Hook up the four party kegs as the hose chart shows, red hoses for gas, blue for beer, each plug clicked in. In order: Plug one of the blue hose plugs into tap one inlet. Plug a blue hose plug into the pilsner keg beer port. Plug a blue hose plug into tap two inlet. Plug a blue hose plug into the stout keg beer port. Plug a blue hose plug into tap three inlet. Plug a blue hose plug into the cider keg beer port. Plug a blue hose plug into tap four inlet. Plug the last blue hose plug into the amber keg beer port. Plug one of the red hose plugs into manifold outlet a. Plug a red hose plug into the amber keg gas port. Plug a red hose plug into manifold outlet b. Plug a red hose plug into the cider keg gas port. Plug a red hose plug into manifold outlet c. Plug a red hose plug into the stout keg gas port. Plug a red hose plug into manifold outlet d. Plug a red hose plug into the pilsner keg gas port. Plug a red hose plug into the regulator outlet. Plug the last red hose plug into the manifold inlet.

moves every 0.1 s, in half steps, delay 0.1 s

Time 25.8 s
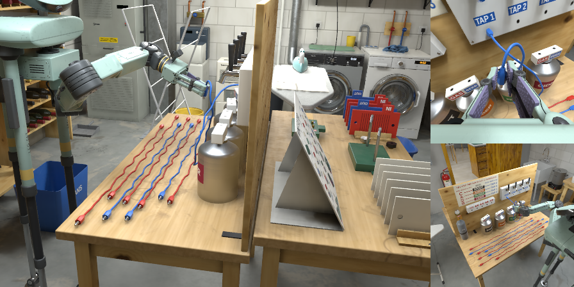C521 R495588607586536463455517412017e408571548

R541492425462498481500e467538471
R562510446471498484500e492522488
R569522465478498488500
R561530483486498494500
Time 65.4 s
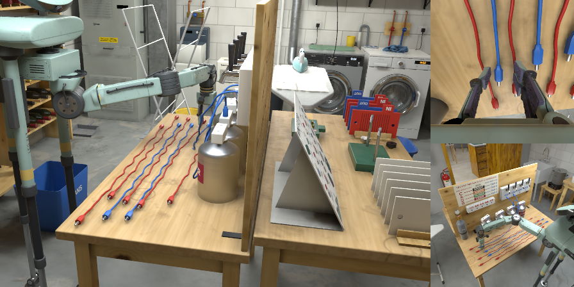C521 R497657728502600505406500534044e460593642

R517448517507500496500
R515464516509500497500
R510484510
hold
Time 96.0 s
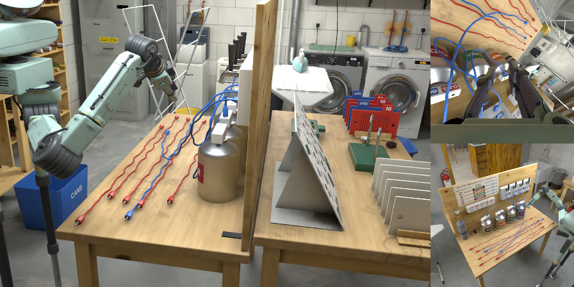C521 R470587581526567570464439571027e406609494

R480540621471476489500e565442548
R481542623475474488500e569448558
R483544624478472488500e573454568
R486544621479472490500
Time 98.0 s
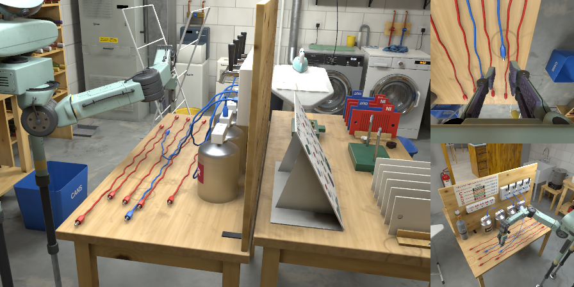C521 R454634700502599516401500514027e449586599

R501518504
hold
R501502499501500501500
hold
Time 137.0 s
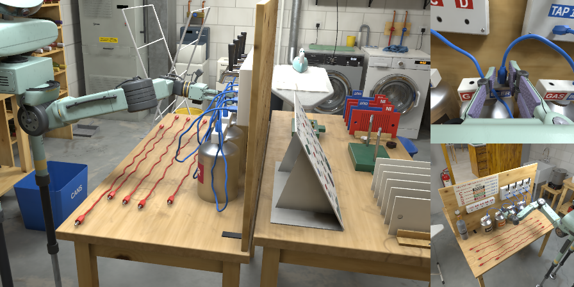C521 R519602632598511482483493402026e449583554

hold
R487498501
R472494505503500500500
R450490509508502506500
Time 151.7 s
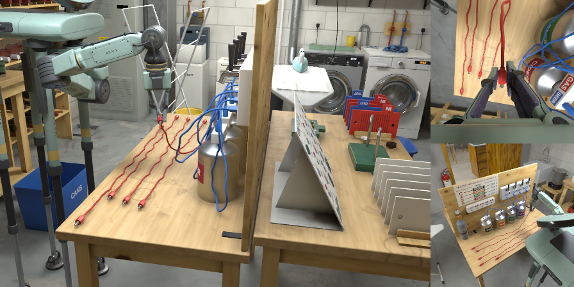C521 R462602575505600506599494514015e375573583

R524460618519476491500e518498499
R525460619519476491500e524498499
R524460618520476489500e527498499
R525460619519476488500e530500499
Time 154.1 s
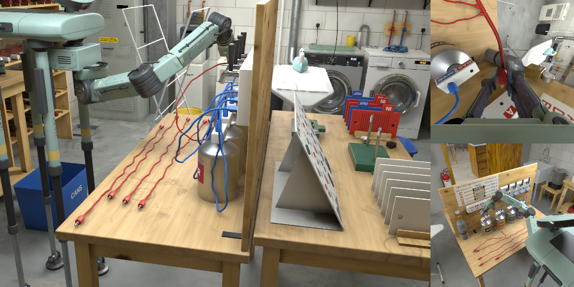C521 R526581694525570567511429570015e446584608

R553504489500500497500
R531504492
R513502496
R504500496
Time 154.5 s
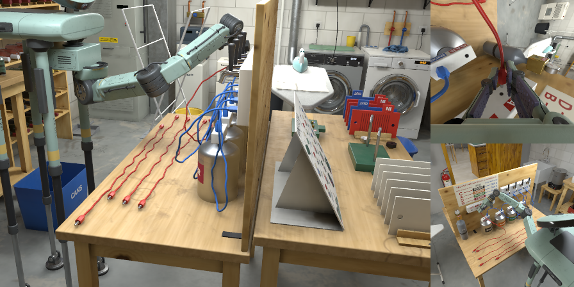C521 R535581693526569567510429570015e451585614

hold
hold
hold
hold
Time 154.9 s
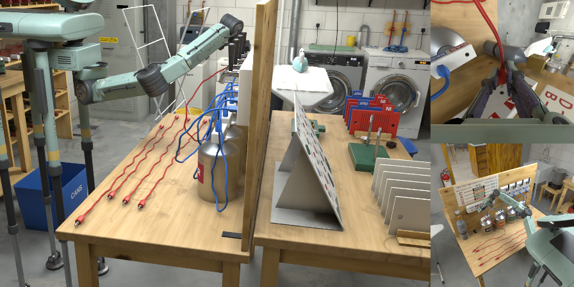C521 R535581693526569567510429570015e451585614

hold
R510500499
R518498496
R521500496
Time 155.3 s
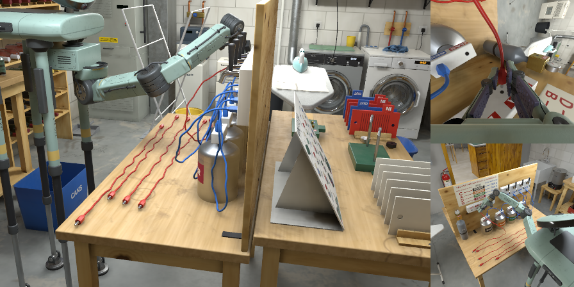C521 R536581692526569567510429570015e451585615

R517500498
R514500498
R511498497
R510500499
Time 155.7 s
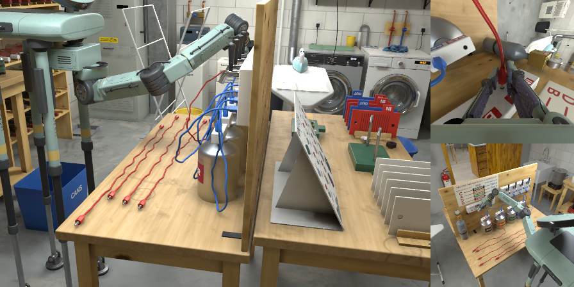C521 R540581692526569567510429570015e453585618

R507500499500502497500
hold
hold
hold
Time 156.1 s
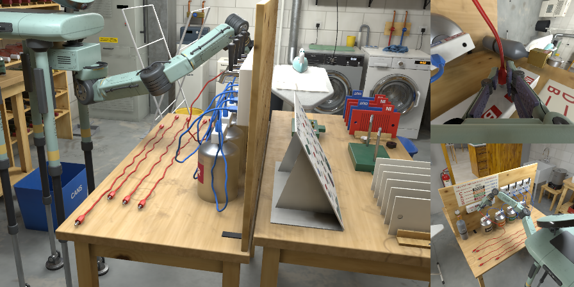C521 R541581692527569567509429570015e453585618

hold
R507500499
R511500497
R516502496
R517502495
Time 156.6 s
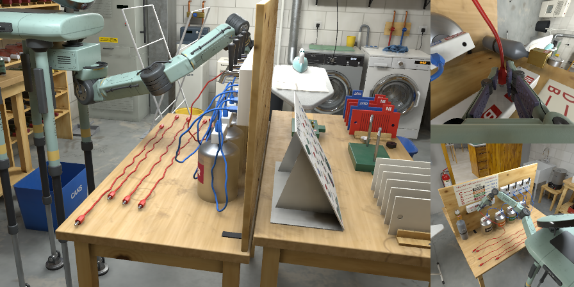C521 R541581691526569567510429570015e454584619

R516502493500504500500e501492504
R519502493
R520504492500506497500
R523504489
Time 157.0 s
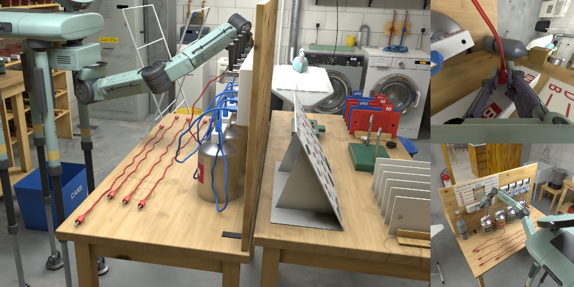C521 R543581691526569567510429570015e455583620

R519504491
hold
hold
hold
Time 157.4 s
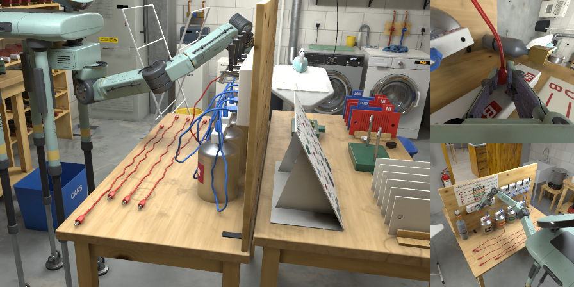C521 R544581691526569567510429569015e455584621

R507502496499504499500
R503502500499500499512
R500502500
R499500501500500500500
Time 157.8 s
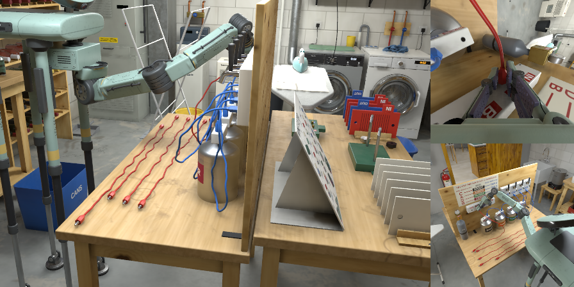C521 R544581691526569567510429570015e455584621

hold
hold
hold
hold
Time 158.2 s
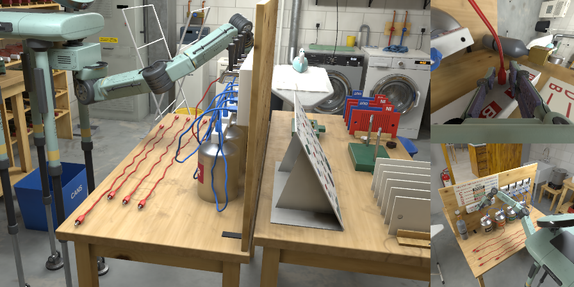C521 R544581691526569567509429570027e455584621

R494494494
R488486487
R471474481499498499500
R452464479497496497500
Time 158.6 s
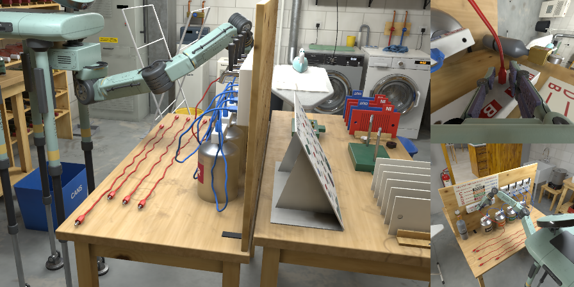C521 R543580691526569567509429570027e454583620

R427456481497494494500e459482454
R406454488495488491500e452480449
R395464506489482488500e454484455
R397480531485476484500e470490471
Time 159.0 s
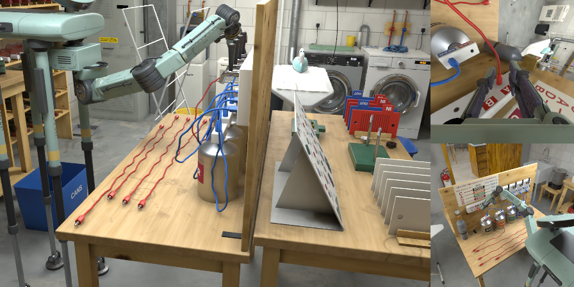C521 R532573687527570567505430571027e447580611

R404504558479468478500e482492484
R415522576477460475500e499494501
R423534593474454475500e515494519
R428544604472452474500e526494533
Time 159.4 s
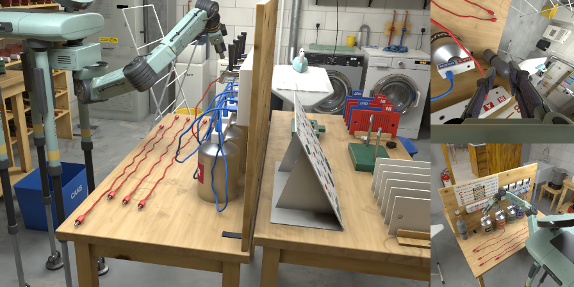C521 R509571696524575562479442579027e442578607

R434550607472450474500e533492543
R441556600472448474500e537496548
R457564591472448477500e542498556
R477578583472448480500e545506562
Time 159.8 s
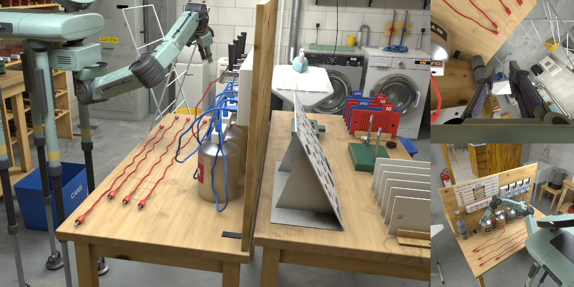C521 R495581717519582554442465574027e448577615

R500592575472448482500e548516568
R515606568472446485500e551524573
R525612561472446488500e549530578
R528612559472444488500e546534583
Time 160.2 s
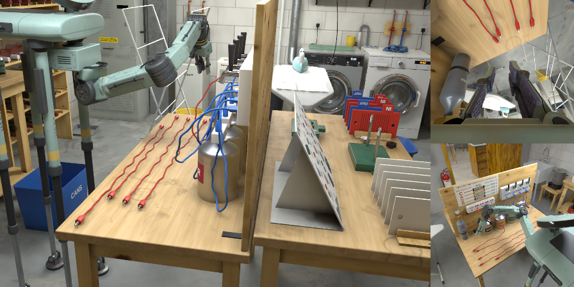C521 R494599733512590542415487551027e458579629

R527616557472444491500e542538587
R527612554475446494500e535536586
R523606544476452498500e528534581
R518590533479460498500
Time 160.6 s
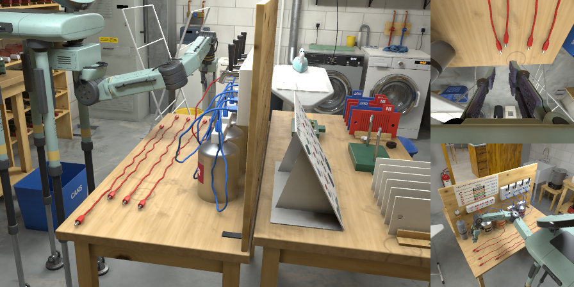C521 R499623745504596527401499515027e466587646

R509562519484474498500
R504542510489484500500
R503520503
hold
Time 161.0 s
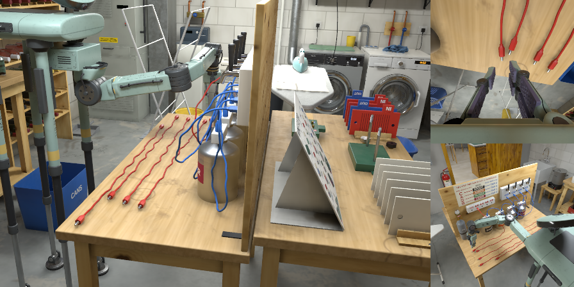C521 R502636749499599516400500494027e469592658

hold
hold
hold
hold
R500512489500498500491
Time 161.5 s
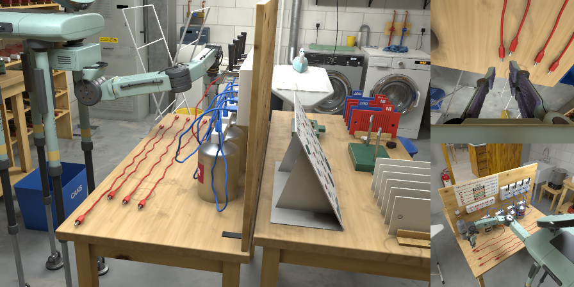C521 R502638750499599514400500493027e470592658

R502526476
R507548455497498500500e498520460
R507564444497498500500e496526449
R507574444497496500500e494534448
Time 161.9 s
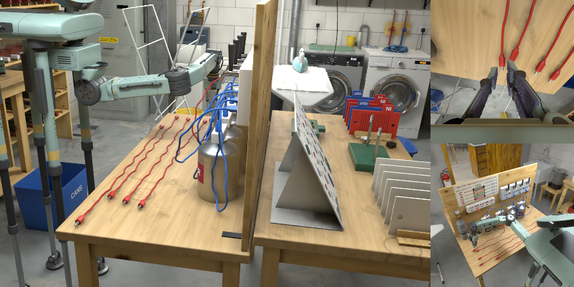C521 R503645743499599513400500492018e469595653

R504572455e497538462
R502558476e498530477
R502544490e499518490
R500528497
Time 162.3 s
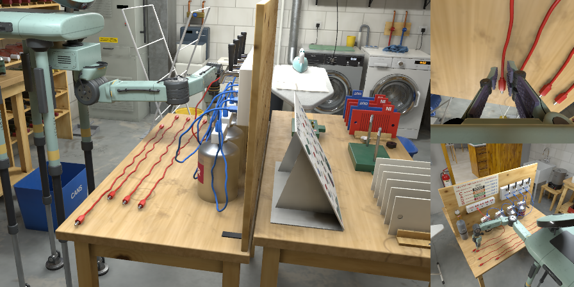C521 R504658736499599513400500490018e469602645

R500516500500500500505
R500506500
hold
hold
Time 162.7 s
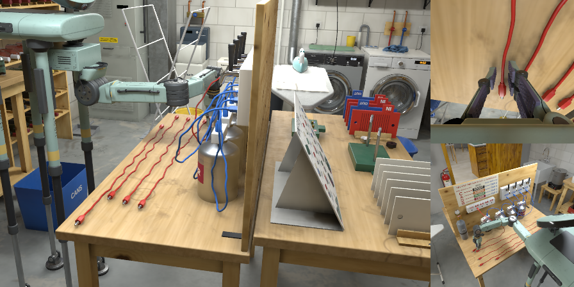C521 R504661735499599513400500490023e469603645

R498500504
R497500520
R498500538
R496502548
R495504547500500500477
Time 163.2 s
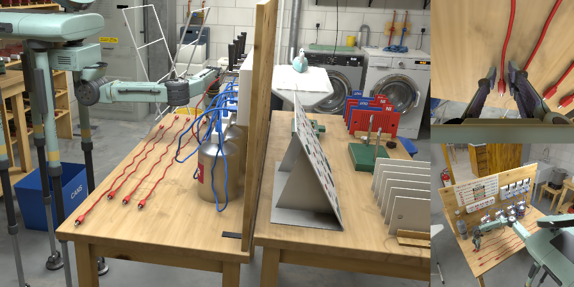C521 R503661739499599513400500490023e469603648

R496502531
hold
hold
hold
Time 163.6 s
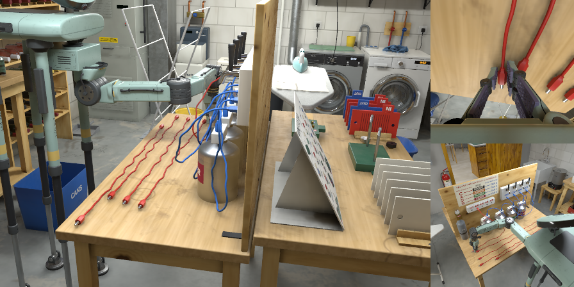C521 R503661745499599512400500490018e470604654

hold
hold
hold
R500492500499500499500
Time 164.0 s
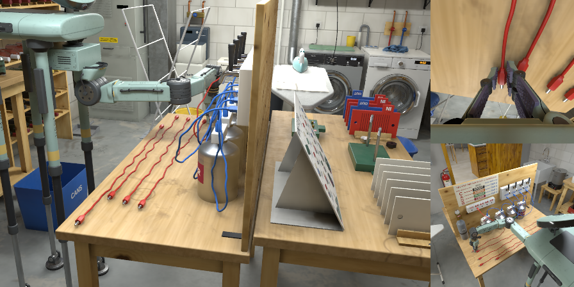C521 R503661745499599513400500490017e470604654

R497478497499498499500
R489452494497496494500e496462493
R480428491495492489500
R472406485492488483500
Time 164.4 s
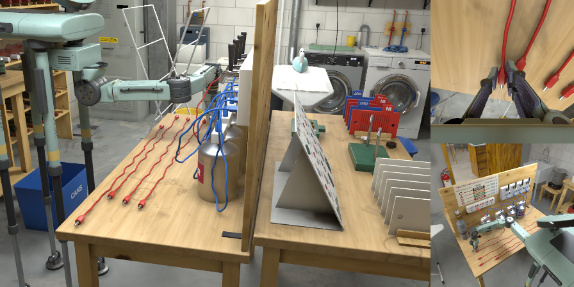C521 R502657745500599512401501489017e470601653

R467396477488486478500e483426483
R467396460484482474500e477418475
R469398444481478471500e470416465
R475408427475476468500e463420455
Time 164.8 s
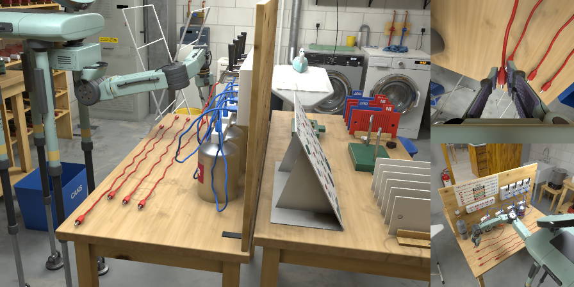C521 R496637740515599505404516479017e467586649

R481412413473474465500e456424445
R484418402468474464500
R487420399467476465500e459462440
R487422399465476467500e459474440
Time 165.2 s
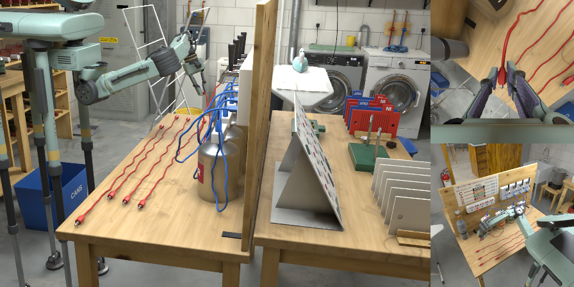C521 R491618723539592493415533458017e458571638

R490422396463478467500e448464436
R494426392460480466500e435454435
R501434394458482468500e431462433
R514444390457482469500e427476429
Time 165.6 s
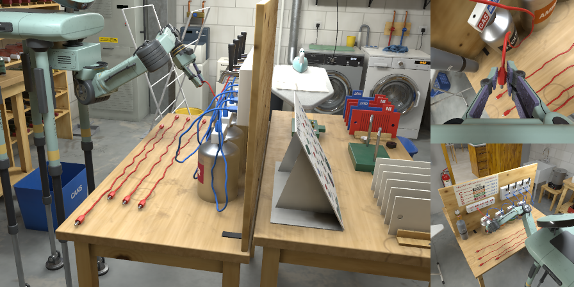C521 R489603702562576480433538436017e448564624

R524452386455484471500e423486425
R528458385455486471500
R533462383453488471500e434524422
R534464385454490472500e434532428
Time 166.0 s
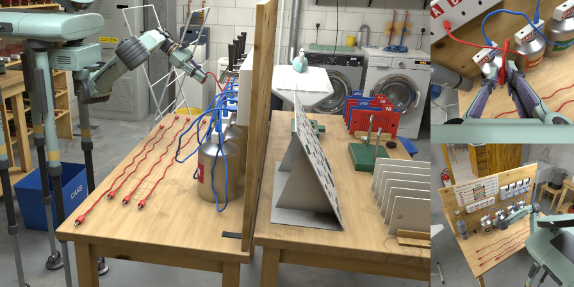C521 R492594683577557470447530421017e432561609

R538468389455494473500e438540432
R549476404458496476500e449540446
R563488421464496479500e473550460
R574508444471498484500e502550476
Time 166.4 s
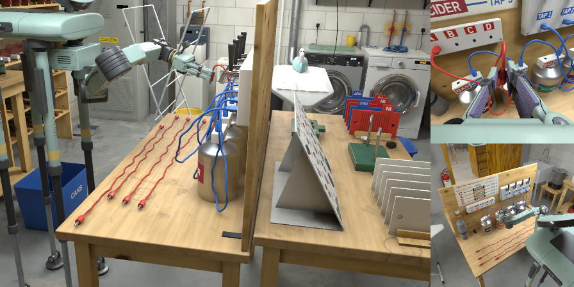C521 R501586657588527461458509410017e420569595

R576524464479500487500
R566534482487500493500
R550534491493498496500
R530528496
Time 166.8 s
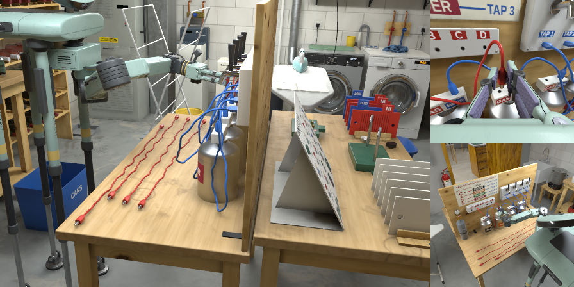C521 R516589648590512458458498409017e422576592

R516520499
hold
R501504501
hold
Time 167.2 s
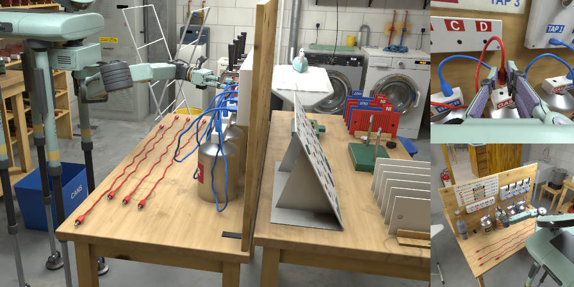C521 R520593648591511459459497409017e424578593

hold
hold
hold
hold
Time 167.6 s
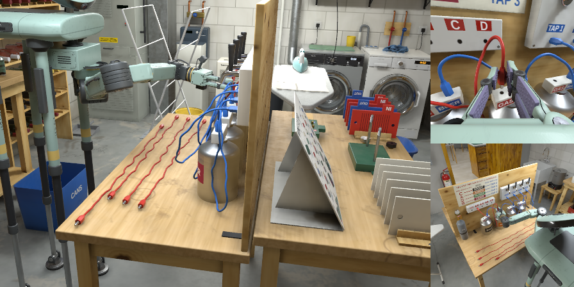C521 R520594648591511459459497409017e424578593

hold
hold
R500506500
R500512500497500500500
R500516500
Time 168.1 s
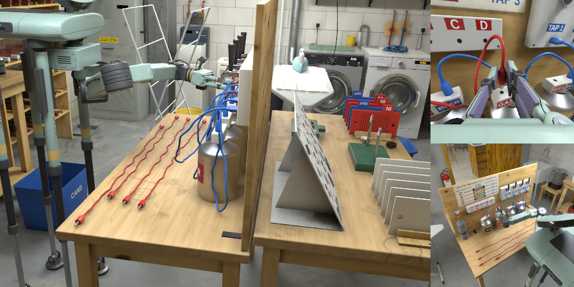C521 R520594648591511459459497409017e424578593

R500516500
R500514500
R500512500
R500510500
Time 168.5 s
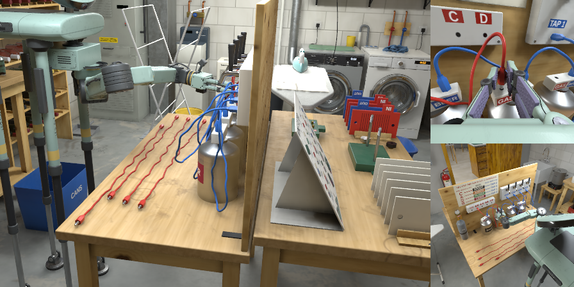C521 R520597648591510459459496409017e424579593

R500508500
R500506500
hold
hold
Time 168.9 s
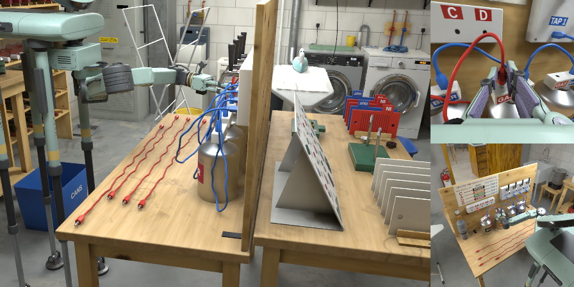C521 R520599648591510459459496409017e425580593

hold
hold
R500506500
R500510500500502503500
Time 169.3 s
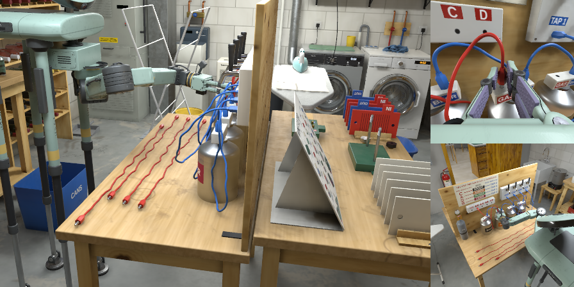C521 R520599648591510459459496409017e425580593

R500514500
R500518500501500504500
R500520500501500504500
R500520500
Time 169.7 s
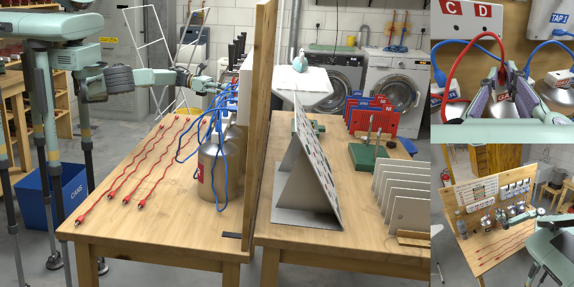C521 R520600648590510459459496409017e426581593

R499524499501500507500
R499526499
R500524497503500509500
hold
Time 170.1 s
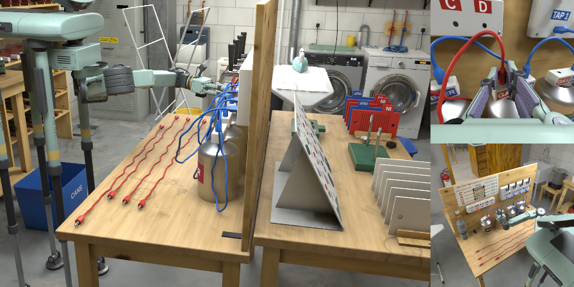C521 R520602648591511459459496409017e426582593

R501518499
hold
R501516499
R501508499500500503500
R500502500500500500510
R500500500
R500496500501500499500
